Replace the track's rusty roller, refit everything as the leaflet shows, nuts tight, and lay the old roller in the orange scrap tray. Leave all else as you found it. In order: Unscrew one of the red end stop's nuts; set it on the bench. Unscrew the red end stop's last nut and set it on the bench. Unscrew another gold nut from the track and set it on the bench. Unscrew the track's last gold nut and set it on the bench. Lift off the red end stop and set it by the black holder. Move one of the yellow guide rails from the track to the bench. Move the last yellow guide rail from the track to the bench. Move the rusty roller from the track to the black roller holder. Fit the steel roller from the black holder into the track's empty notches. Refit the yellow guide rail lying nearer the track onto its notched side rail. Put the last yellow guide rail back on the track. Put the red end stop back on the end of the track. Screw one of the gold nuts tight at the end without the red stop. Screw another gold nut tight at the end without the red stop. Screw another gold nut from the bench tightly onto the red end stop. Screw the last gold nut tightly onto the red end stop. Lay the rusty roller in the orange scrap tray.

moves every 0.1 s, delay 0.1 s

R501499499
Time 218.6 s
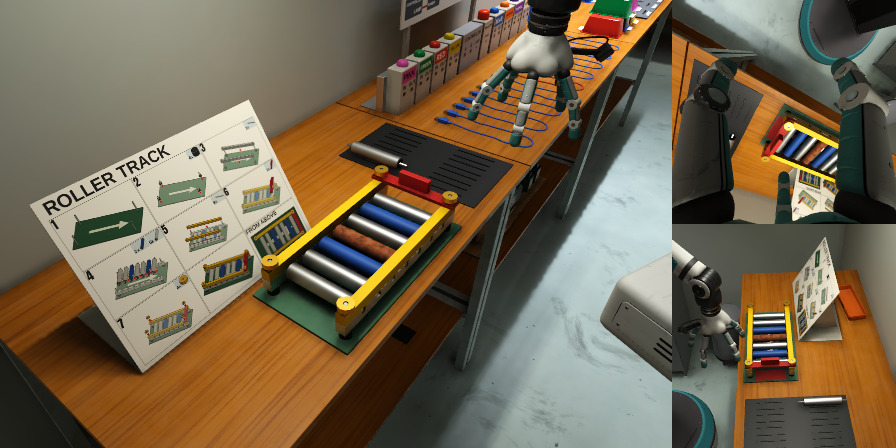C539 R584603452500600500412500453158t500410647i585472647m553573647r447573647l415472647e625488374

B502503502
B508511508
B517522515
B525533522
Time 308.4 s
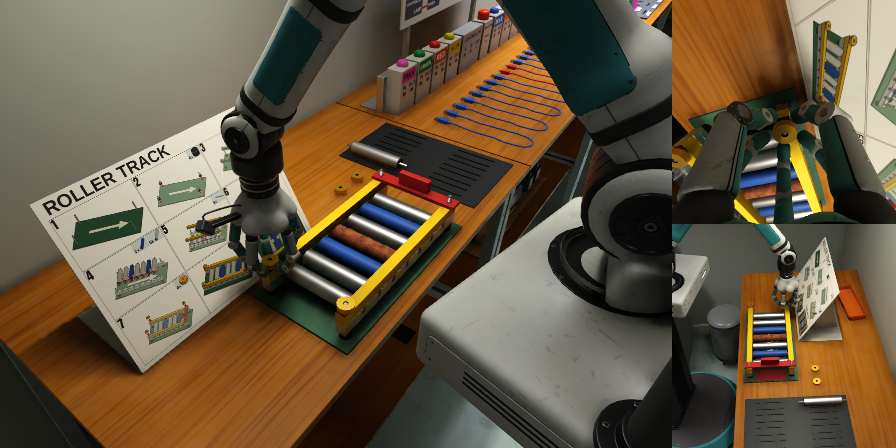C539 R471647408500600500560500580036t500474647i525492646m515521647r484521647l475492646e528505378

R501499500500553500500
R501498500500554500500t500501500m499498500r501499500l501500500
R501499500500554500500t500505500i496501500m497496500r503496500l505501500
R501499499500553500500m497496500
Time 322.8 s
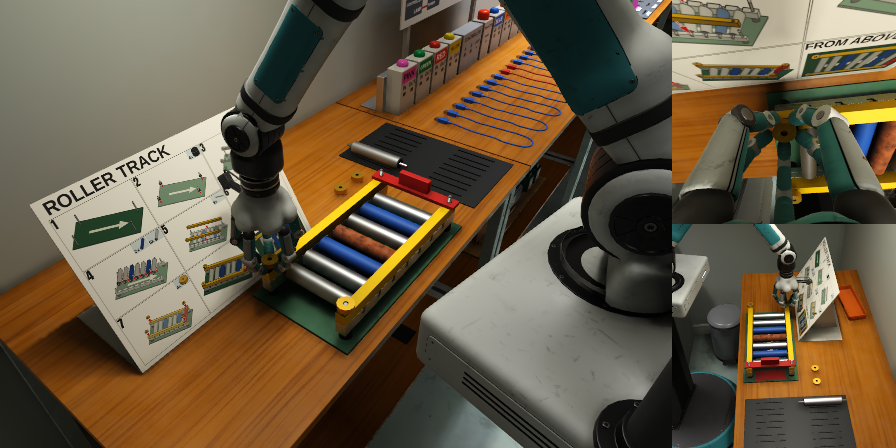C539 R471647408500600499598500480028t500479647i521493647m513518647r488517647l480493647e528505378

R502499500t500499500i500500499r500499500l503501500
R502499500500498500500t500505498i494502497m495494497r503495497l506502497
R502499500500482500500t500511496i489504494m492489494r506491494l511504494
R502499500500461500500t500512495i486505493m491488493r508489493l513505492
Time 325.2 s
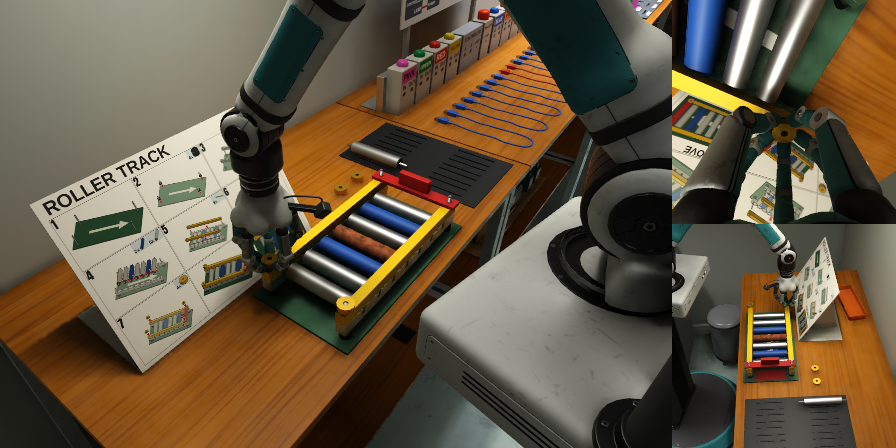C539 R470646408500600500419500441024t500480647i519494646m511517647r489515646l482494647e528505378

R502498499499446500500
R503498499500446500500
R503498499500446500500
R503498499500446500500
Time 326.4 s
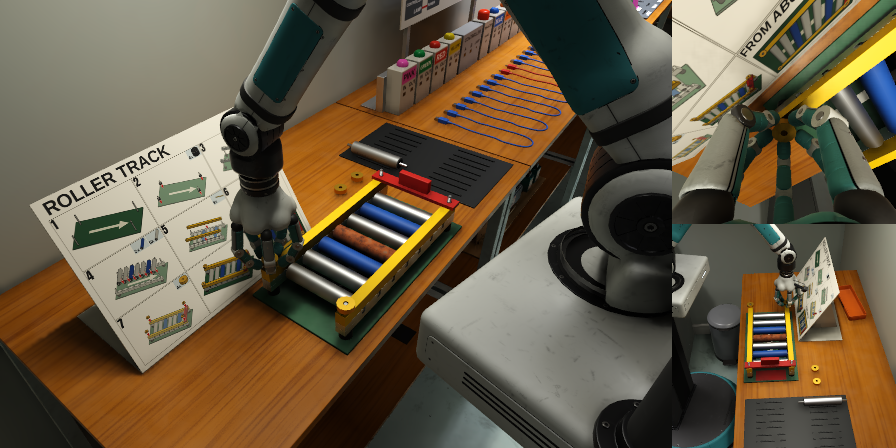C539 R471646408500600500572500431028t500477647i521493646m513518646r488517646l479493647e528505378

R502499500500505500500t500497500i503499501l495499500
R502499500500524500500i501500501l498499501
R501499500500544500500
R501499500500553500500
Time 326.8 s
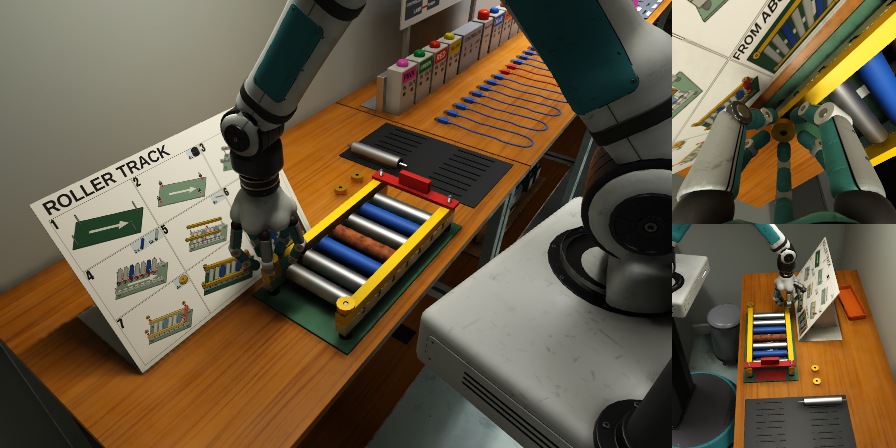C539 R471646408500600500545500411036t500474646i525492647m515521646r485520646l475492647e528505378

R501499500500554500500
R501499500500554500500l500500499
R501499500500555500500
R502499500500555500500
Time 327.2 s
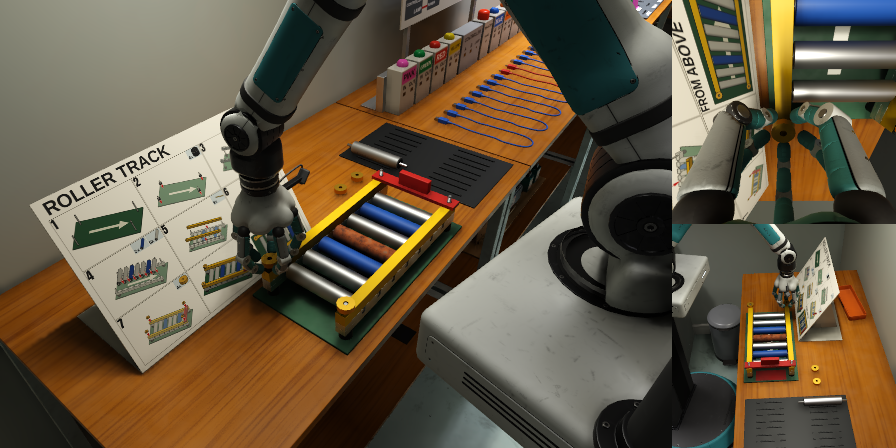C539 R471646408500600500476500403036t500474646i525492647m515521646r485520646l475492647e528505378

R502499500500554500500
R501499499500554500500
R501499499500554500500
R501499500500554500500
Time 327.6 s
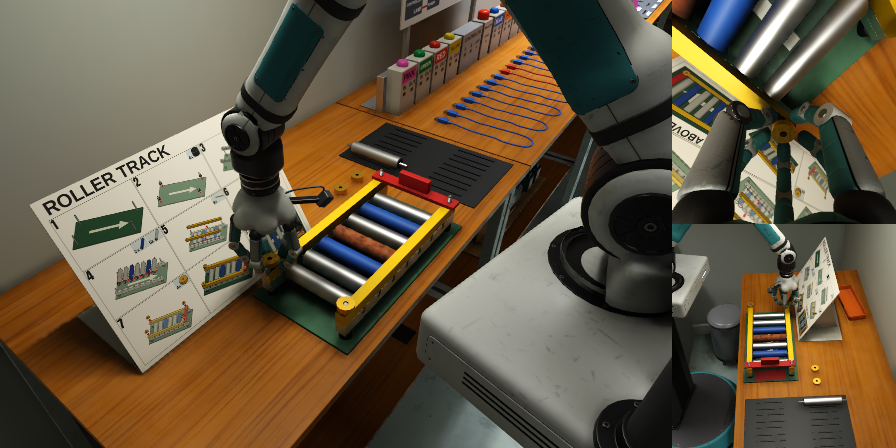C539 R471646408500600500413500450036t500474646i525492647m515521646r485520646l475492646e528505378

R502499500500555500500
R502499500500555500500
R501499500500554500500
R501499500500554500500
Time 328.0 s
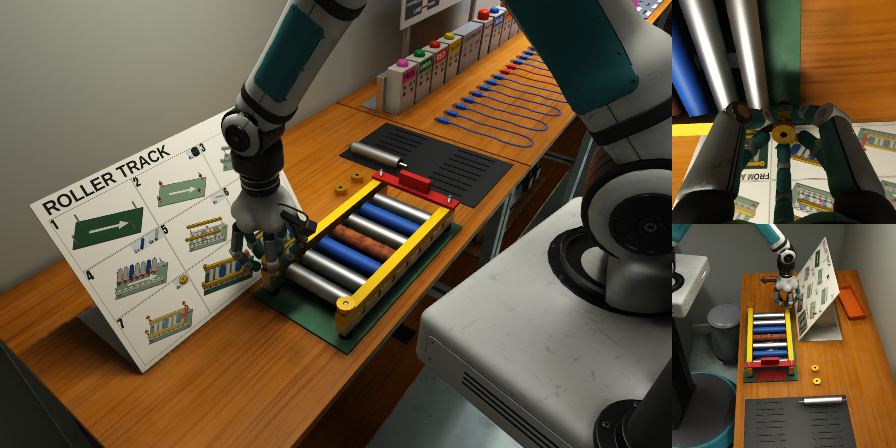C539 R471646408500600500404500528036t500474646i525492647m515521646r485520646l475492646e528505378

R501499500500554500500
R502499500500554500500
R502499500500555500500t500502500i498501500m500499500r501499500l501501500
R502499500500555500500t500505500i495502500m498497500r503497500l504502500
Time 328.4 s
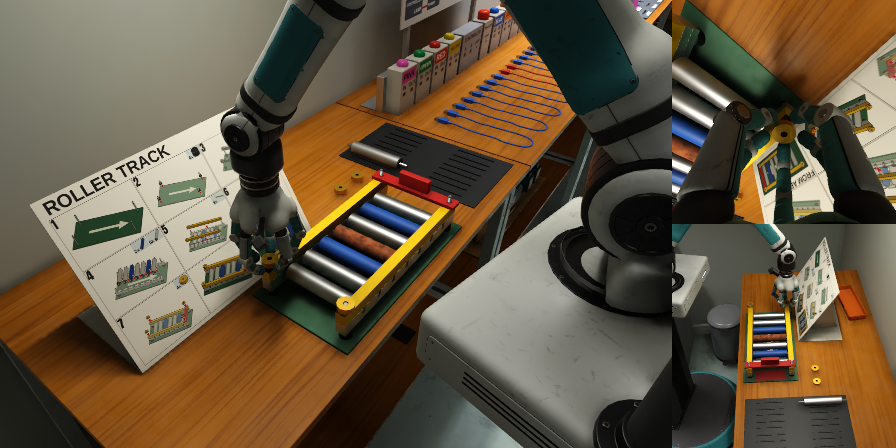C539 R471646408500600500463500593036t500474646i524492647m515521646r485520646l475492646e528505378

R501499500500549500500
R501499500500530500500t500505500i495502500m498497500r503496500l504501500
Rt500505500i495502500m498497500r503496500l504501500
Rt500501500i499500499m498497500r503496500l504501500
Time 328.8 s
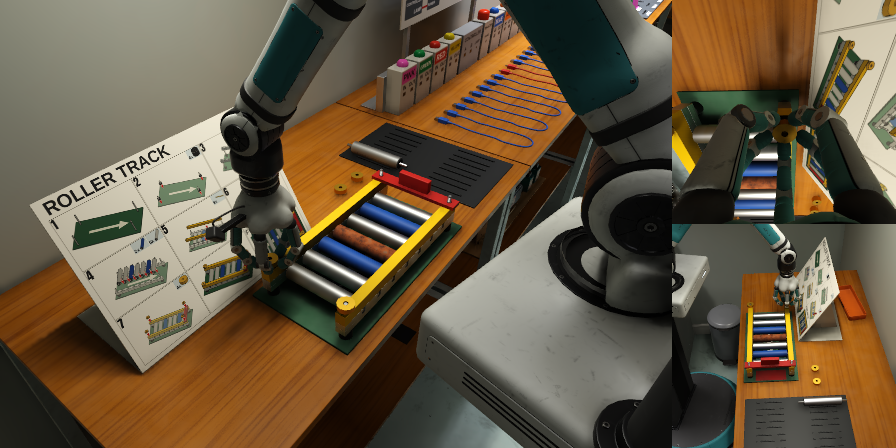C539 R471646408500600500509500600028t500479647i520493647m514519646r488518647l479493646e528505378

Rt500499500i500500499m500501500r499500500l504501500
R501499500500495500500t500502499i497501499m499499500r501498499l501500500
R501499499500475500500t500507497i491503496m496494497r504493496l505502497
R501499499500456501500t500510496i486504494m493490495r508489494l509504495
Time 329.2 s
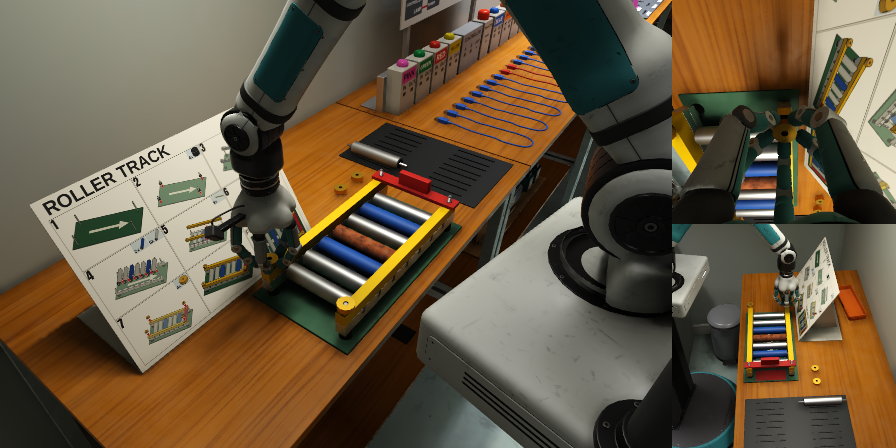C539 R471646408501600500502500600028t500479647i520494647m513519647r487517647l481493647e528505378

R502499500500447501500t500509496i486503493m493489494r509489493l511505494
R502499500500446500500t500509496i486503493m493488493r510488492l512505493
R501499500500446500500t500510495i484504492m493486492r511487491l513506492
R501498500500445500500t500511495m492486492l513506492
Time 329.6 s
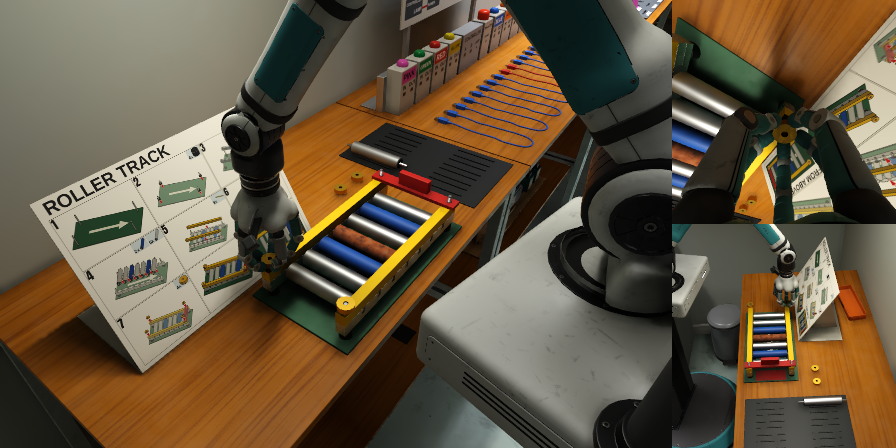C539 R471646408500600500432500573025t500481646i519495647m512518646r488516647l482493646e528505378

R501498500500445500500r512487491
R501498499500446500500l513507492
R501498499500446500500i484503491
R501499499500445500500
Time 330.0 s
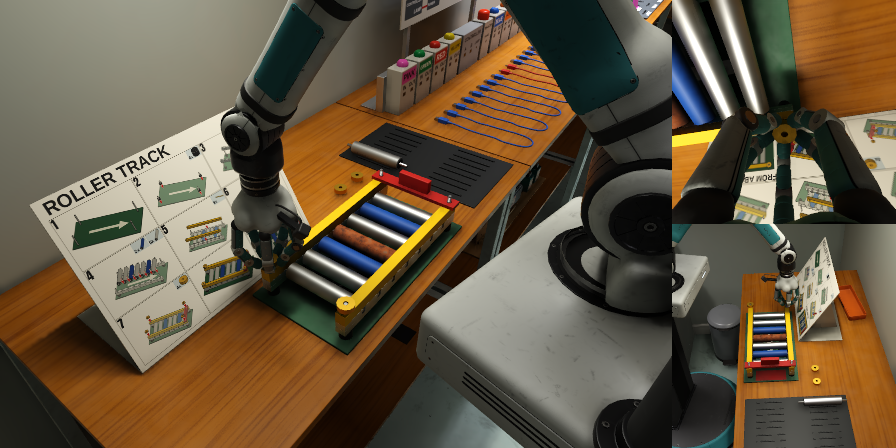C539 R471646408500600500400500501024t500481647i518495647m512518646r488516647l482494646e528505378

R501499499500445500500
R501498499500446500500
R501498499500446500500
R501498499499445500500
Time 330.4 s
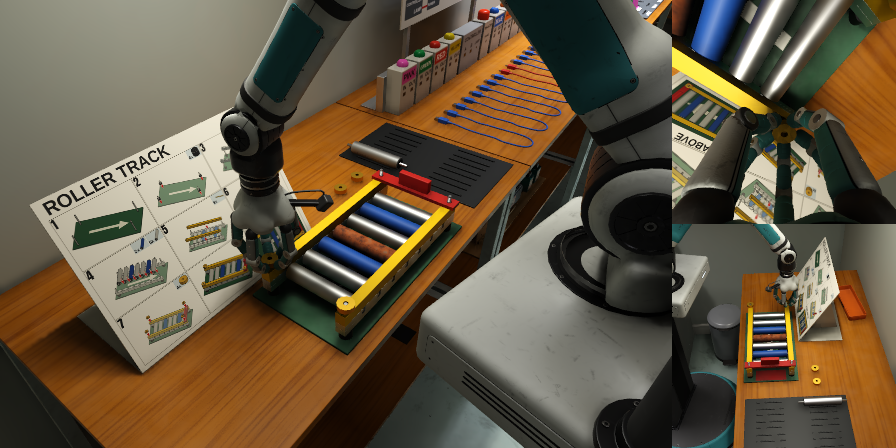C539 R471646408500600500430501429024t500481647i518494647m512517646r488516647l482494646e528505378

R502498498499445500500
R502499498500446501500
R502499499500446501500t500511494m492487492l513508492
R502499499500445500500
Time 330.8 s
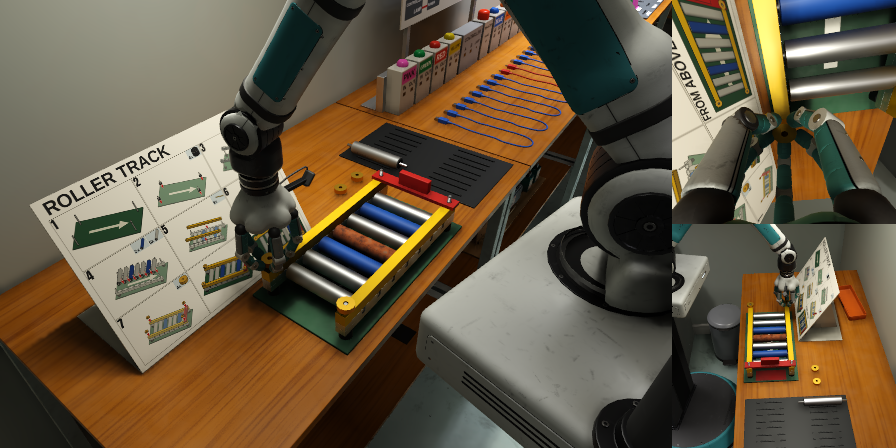C539 R471646408500600500503500400024t500481647i518494647m513517646r489516647l482494646e529505378

R502499499500445500500
R502498499500451500500
R502493499500470500500
R502489499
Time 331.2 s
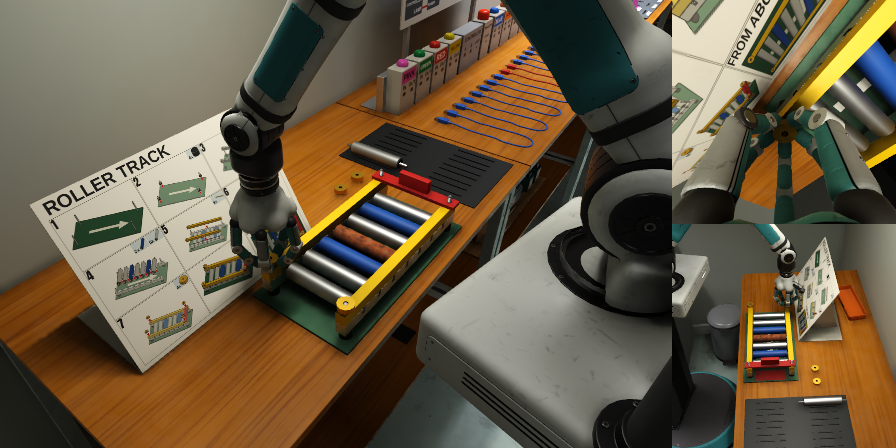C539 R470646408500600500570500428024t500481647i519493647m513517646r490516647l482494646e529504377

R502487499
R502487500
Ri484505491r509486492l512506493
R501497500
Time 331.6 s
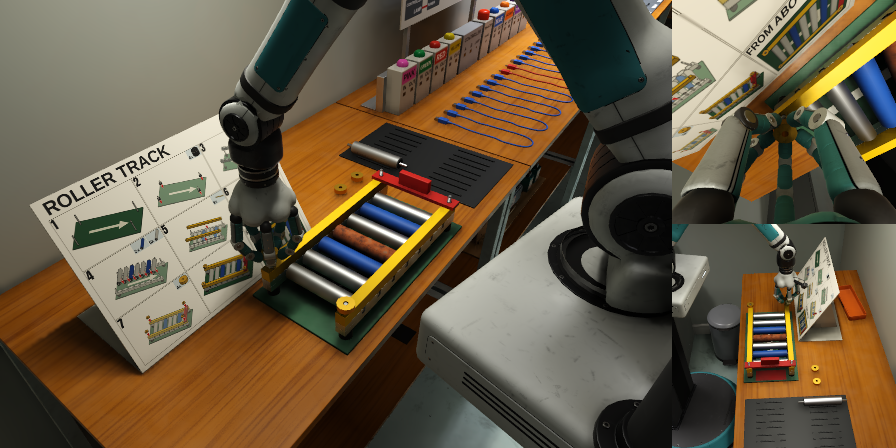C539 R471641408500600500572500431024t500481647i519493647m513517646r490517647l482495646e531502376

hold
hold
R502498500500501500500
R501494499500507500500
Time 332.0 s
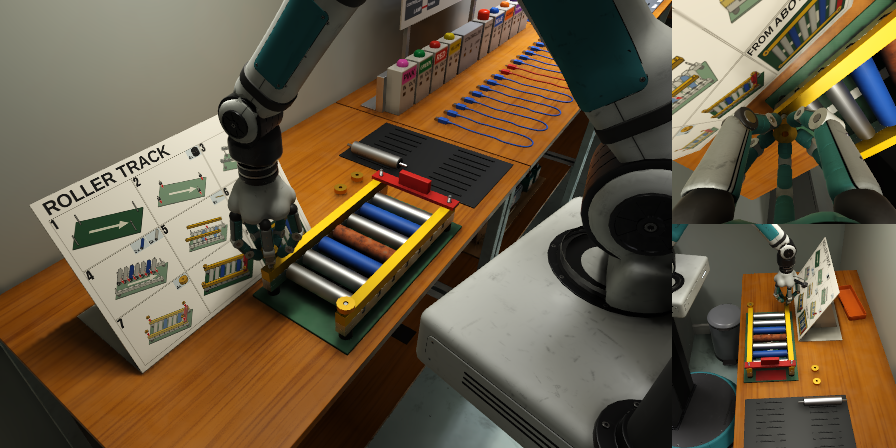C539 R471641408500600500572500430024t500481647i519494647m513517646r490517647l482495646e531502376

R501490497500515500500
R499489490500529500500
R498491483500541500500
R497497478500546500500i484506491m490487491r509486491l512505493
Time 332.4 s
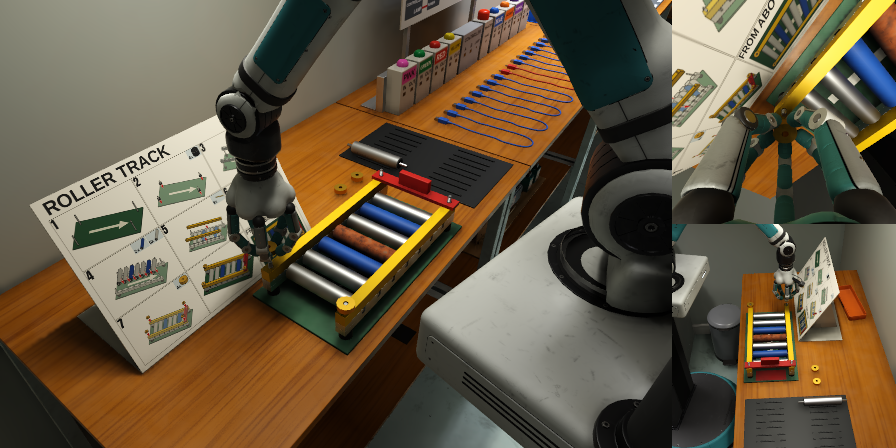C539 R470638405500600500546500411024t500481647i519494647m513517646r490517647l482495646e533500373

R497502475500547500500
R496505474499546500500
R496506474499546500500
R496506474500546500500
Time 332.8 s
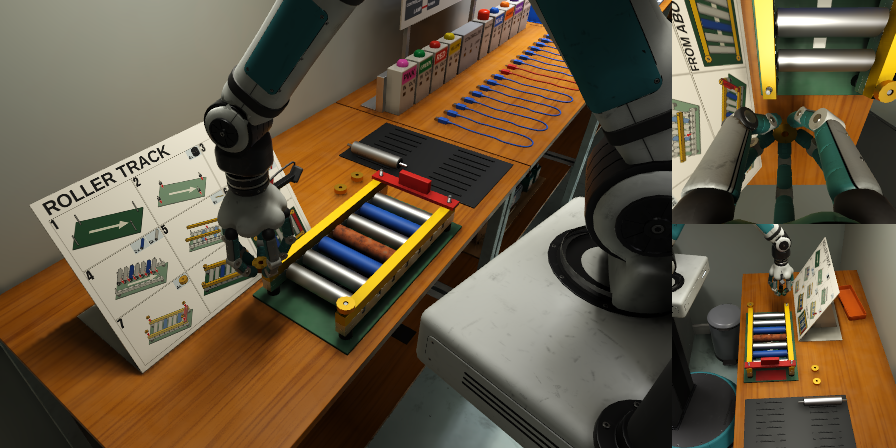C539 R468639394500600500480500402024t500481647i519494647m513517646r489516647l482494646e531500369

R496512474500547500500
R497520475500547500500
R498530482500539500500
R500538491500526501500
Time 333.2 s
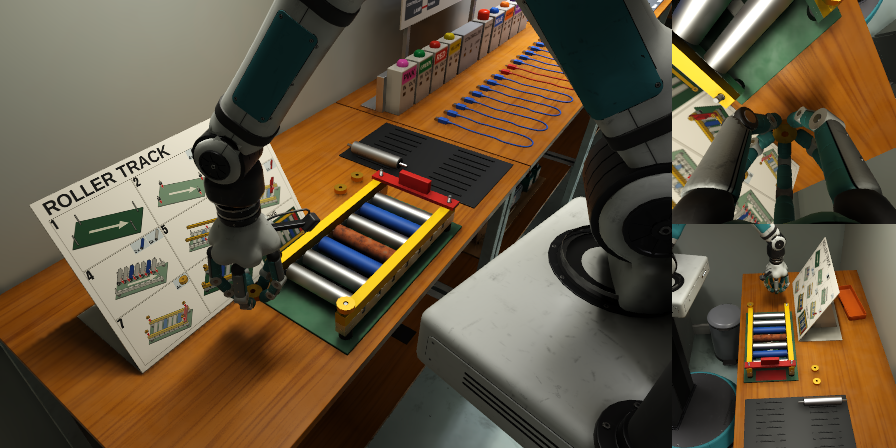C539 R466646384501600500423501436024t500481647i519494647m513517646r489516647l482494646e525504366

R501538498500516501500
R502531500500510500500
R502522500500505500500
R502515500i484505492m492487492r509487492l511506494
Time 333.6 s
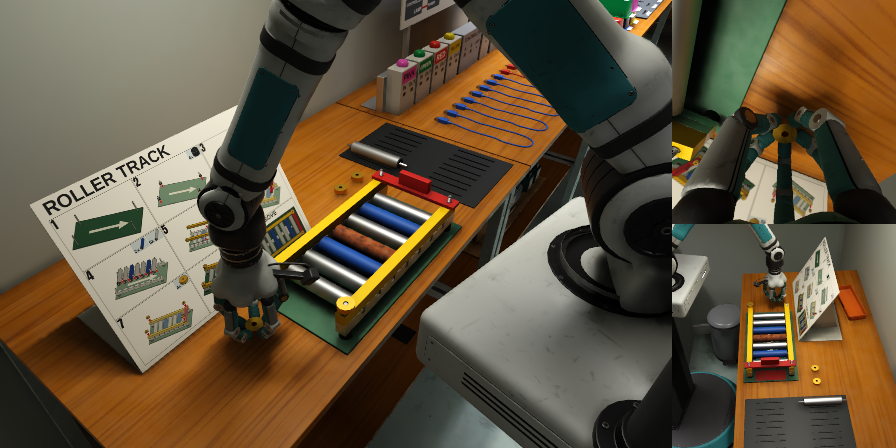C539 R466661382501600500411501455024t500481647i519494647m513517646r489516647l482494646e517512368

R501508500500501501500t500505498i492502497m496493497r504494497l505503498
Rt500499500i499500500m499500500r500499500l501500500
Ri501500500m500501500r500501500l499500500
Rr500501500
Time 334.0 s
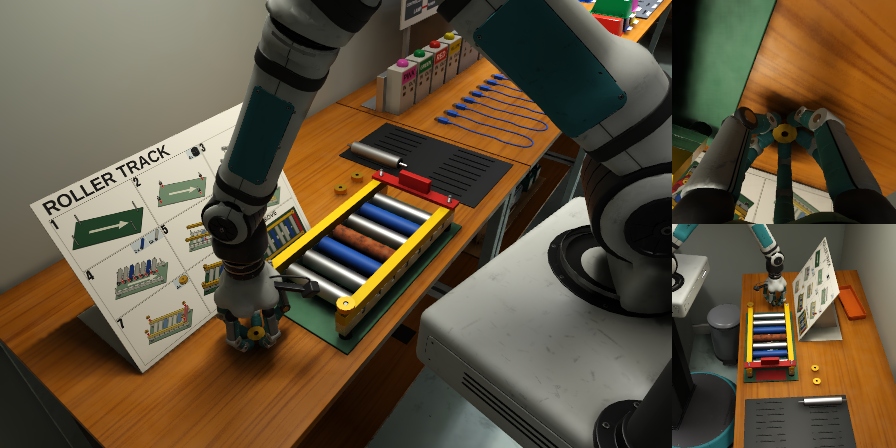C539 R466664382500600500410500456027t500480647i520494648m513518647r488517647l481493647e515513369

Rt500500499i501500499m500501499r500501499l499500499
Rt500499499i501500499m501501499r499501499l499500499
Rt500494499i506498499m503504499r496504499l495499499
Rt500490500i508497499m505507500r495506500l492498500
Rt500492501i506498500m504505501l493498501
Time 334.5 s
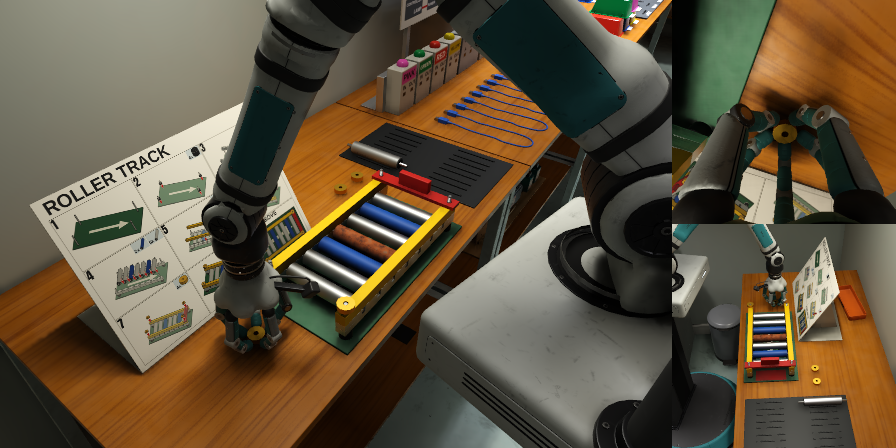C539 R466665382500600500410500456036t500474646i525492646m516522646r486521646l477493645e515514369

Rt500497500r497503500
Rm500500501r499501500
Rt500501500m499499500
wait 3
R501493500500502500500
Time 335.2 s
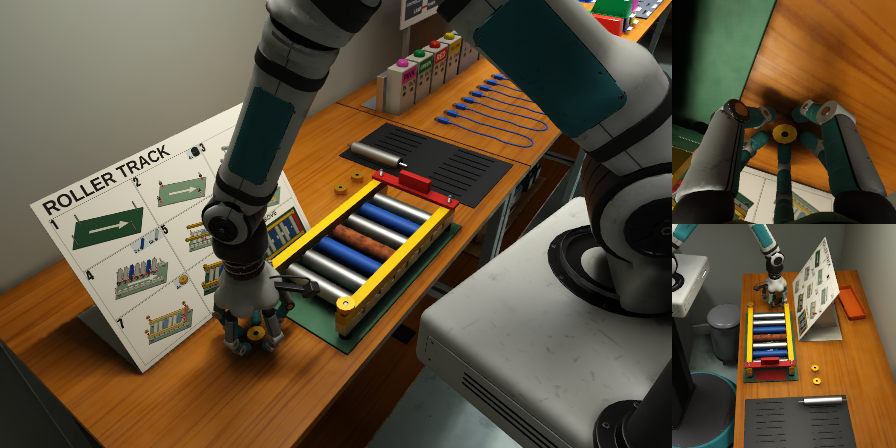C539 R466665382500600500410500456042t500471647i528491646m517524647r483524646l473491646e515514369

R501485500500505500500
R502473500500509500500
R502463500500514500500
R503457500500520500500
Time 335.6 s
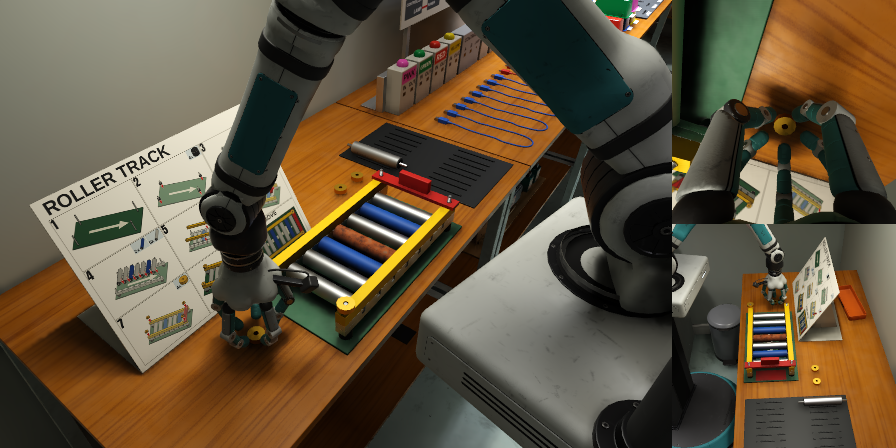C539 R466657383500600500406500466042t500471647i528491647m517524647r483524646l473491646e522507367

R507458500500527500500
R513468500500539500500
R519480500500549500500
R522489500500554500500
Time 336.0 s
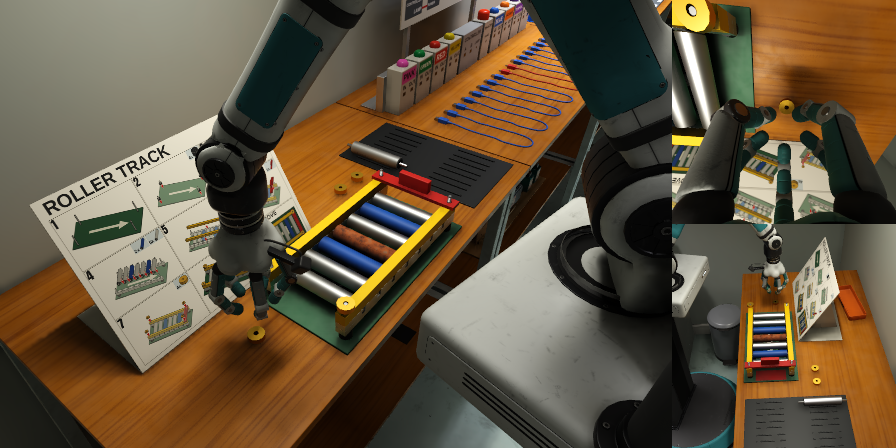C539 R471641383500600500403500523042t500471647i528491647m517524647r483524646l473491646e532498365

R524494500500555500500
R524496500499555500500
R524496500499555500500
R524496500500555500500
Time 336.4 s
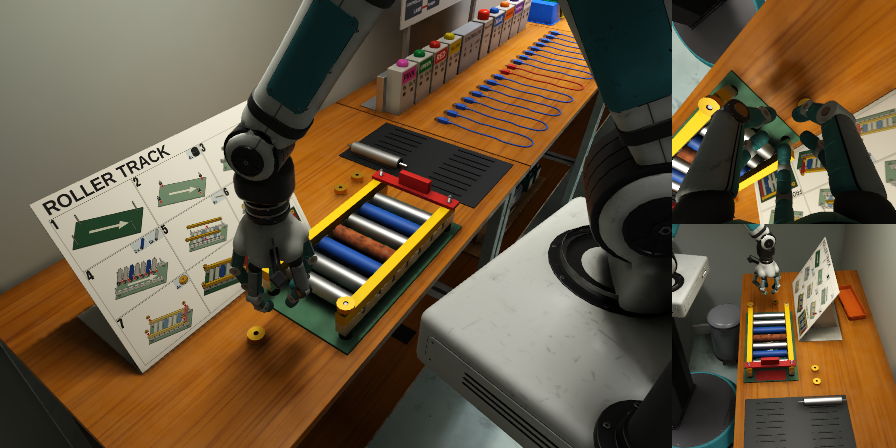C539 R479639383500600500442500581042t500471647i528491647m517524647r483524646l473491646e539495364

R524496500500555499500
R524496500500555499500
R524496500500554500500
R524497499500554500500
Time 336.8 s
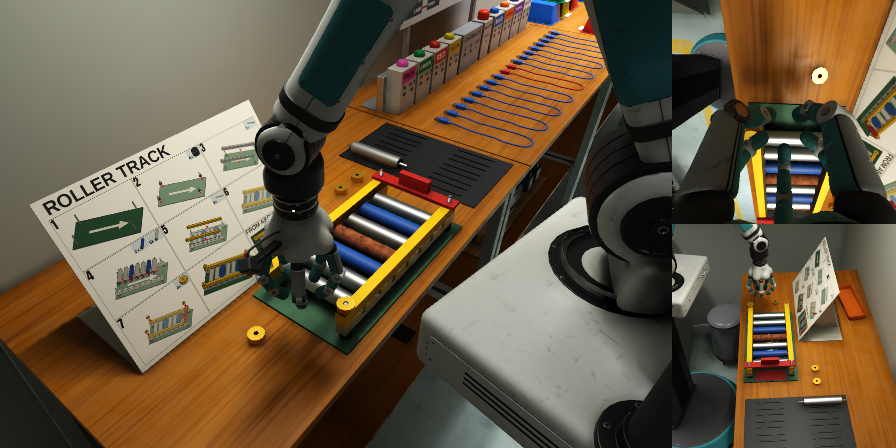C539 R489638383500600500519500598042t500471647i528491647m517524647r483524646l473491646e546491363

R524496500500555500500
R523498500500555500500
R522502500500555500500
R519509500500552499500
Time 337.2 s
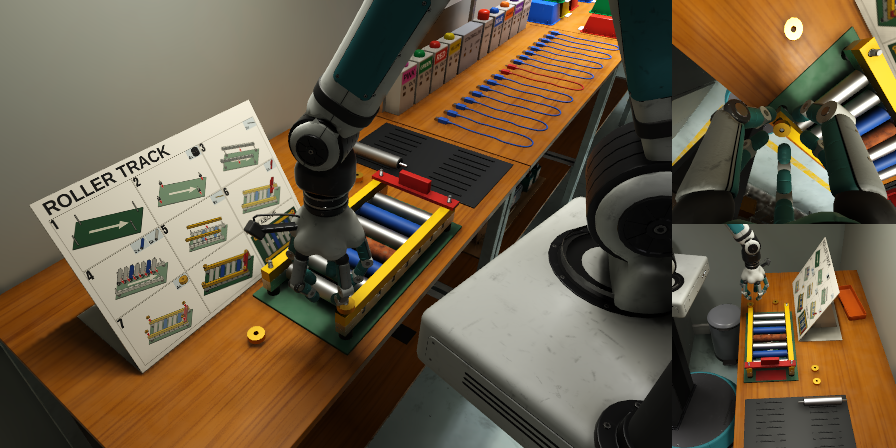C539 R498637383500600499584501554042t500471647i528491647m517524647r483524646l473491646e551489362

R514518500500546499500
R508523500500536500500
R504520500501524500500
R502513500501513500500
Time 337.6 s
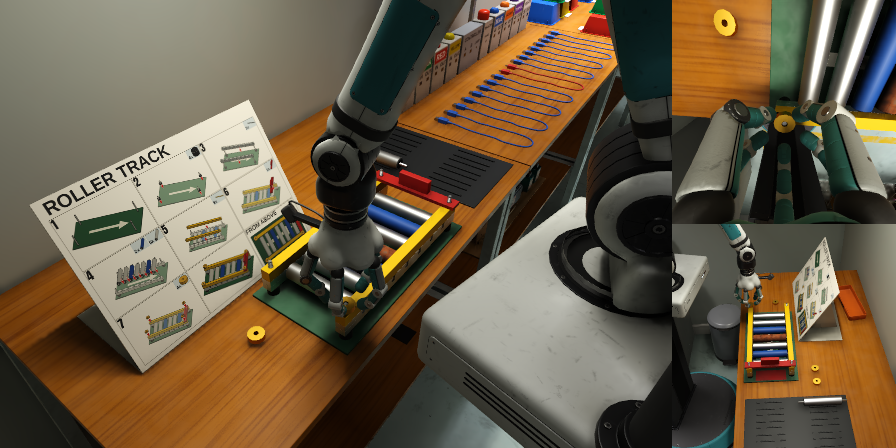C539 R503645383500600499600500495042t500471647i528491647m517524647r483524646l473491646e545492365

R502506500500505500500
hold
R501499500
hold
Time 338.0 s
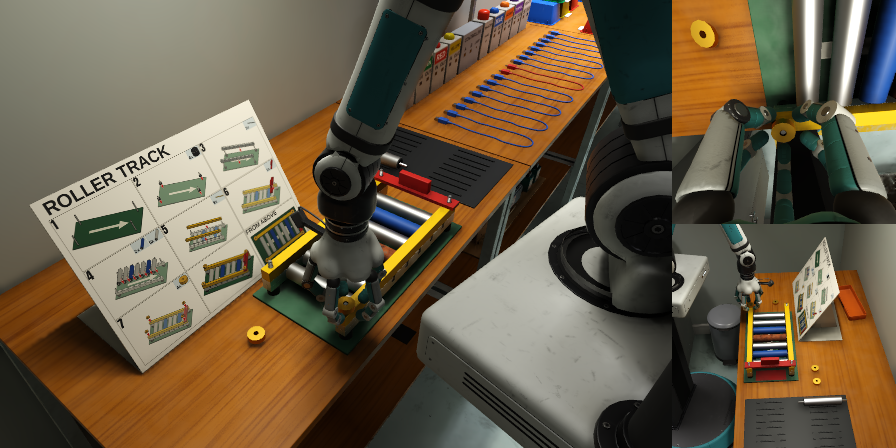C539 R503647383500600500599500487042t500471647i528491647m517524647r483524646l473491646e544493366

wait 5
R502500500t500502500i499500500m499498500r501499500l501500500
Rt500505500i495501500m497496500r502496500l504501500
Rm497496500
Rt500505500i495502500m497496500r503496500l504502500
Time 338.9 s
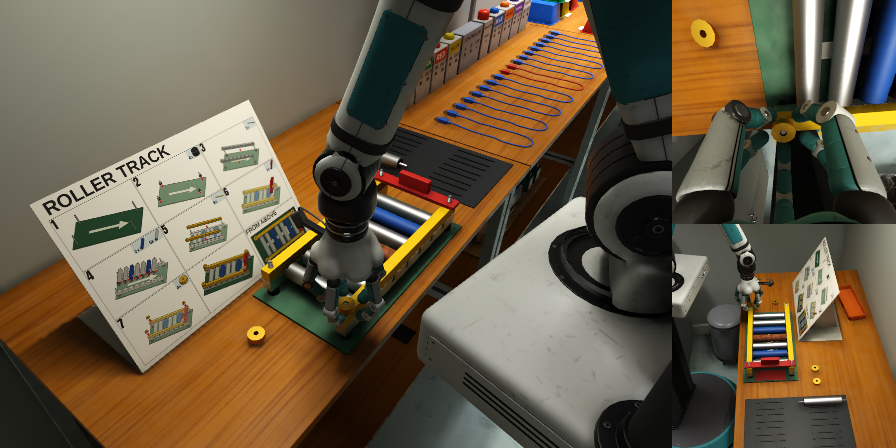C539 R503648383500600500599500488037t500474647i526492647m516522647r484522647l475492646e544493366

Rt500505500i495502500m497496500r503496500l504502500
Rt500505500i495502500m497496500r503496500l504502500
Rt500500499i495502500m497496500r503496500l505501500
Rt500499500i499500500m497495500r503496500l505501500
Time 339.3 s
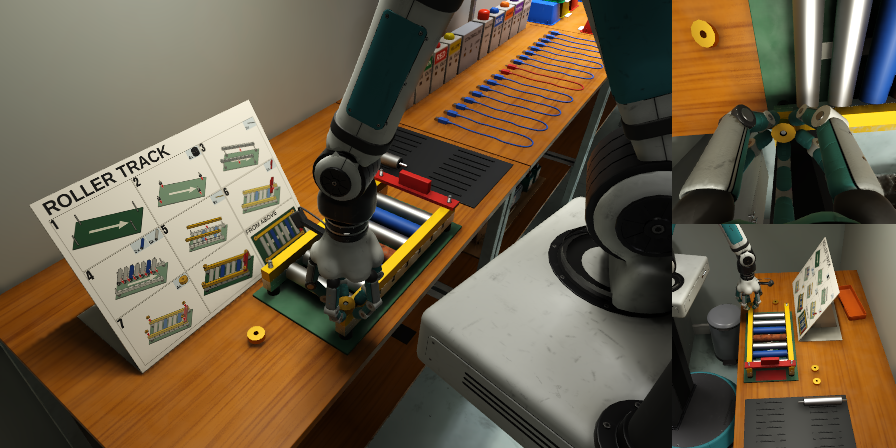C539 R503647383500600500599500488027t500478647i521494647m512517647r487517647l479494647e544493366

R502500499500496500500m497495500r500499500l501500500
R501500499500478500500t500503499i495501498m498498498r502497498l503501498
R501500500500458500500t500508496i488504494m495494495r505494495l508503495
R501500500500448500500t500512494i482505491m492489492r509489493l514505492
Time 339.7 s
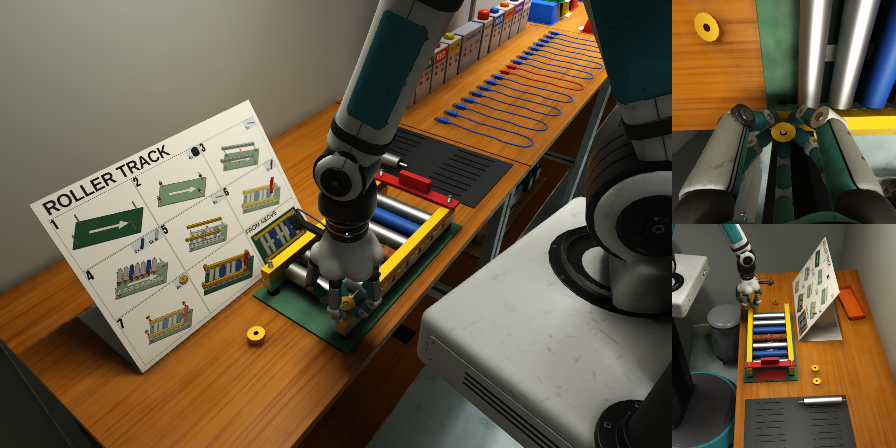C539 R503648383500600500600500509026t500477647i521494647m511516647r488516647l481493647e543493366

R501499499500446500500t500512494i482505490m492487491r510488492l515505492
R501498499499446500500
R502499499499446500500i483504491l514504493
R502499499500446501500m492486491
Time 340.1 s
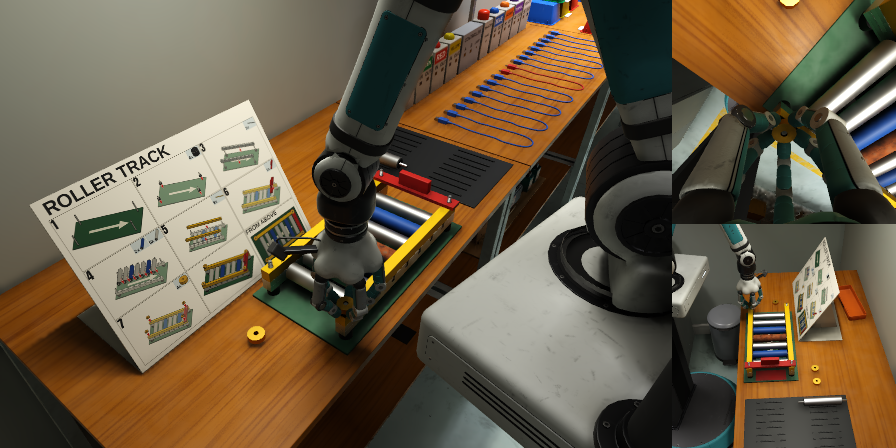C539 R503648383501600500563500578024t500479646i520494647m511516646r489516646l482495646e543493366

R502498499500445501500m492486492
R502498499500445500500
R502499499500446500500
R502499499499446500500
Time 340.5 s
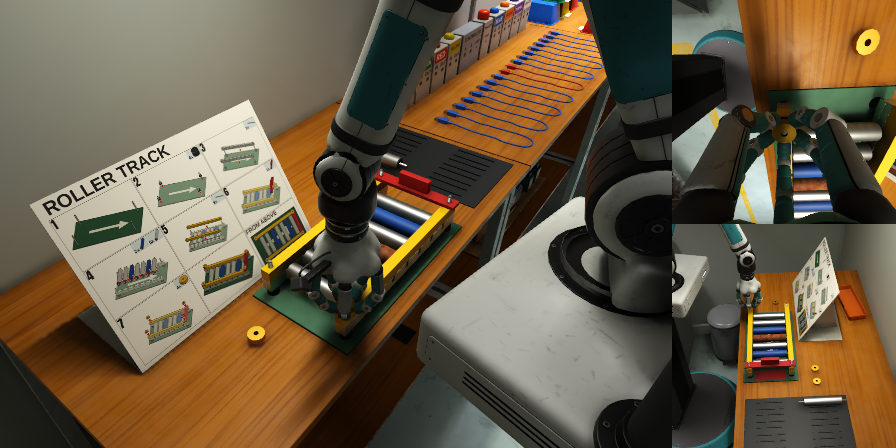C539 R503648383500600500487500599024t500480646i520494647m511516646r489516646l482495646e544493366

R502498499499446499500
R502498499500446499500
R502499498500446500500
R503499499500446500500
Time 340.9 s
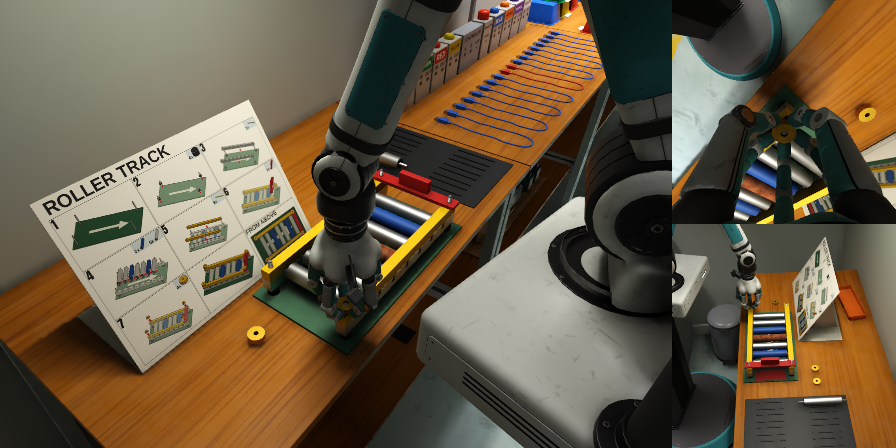C539 R503648383500600500420500560024t500480646i520494647m510516646r488516646l482495646e543493366

R503498499500446500500m494485491l514503492
R503498499500446500500
R503499499499446500500
R503499499500446499500
